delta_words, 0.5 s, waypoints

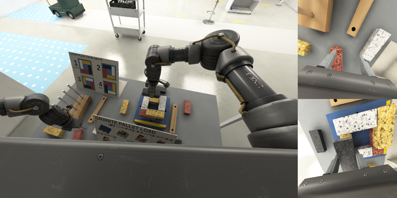R 26 570 391, 0 100 0, -19 0 -98, 45. L -445 646 177, 0 100 0, 100 0 -9, 68. Base. Camera 731, 0 86 52, 100 0 0

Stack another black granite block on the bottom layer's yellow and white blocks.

R right 1 up 2 near 1 tipaway 0 close 10 L left 39 down 12 near 54 ccw 12 B500500500
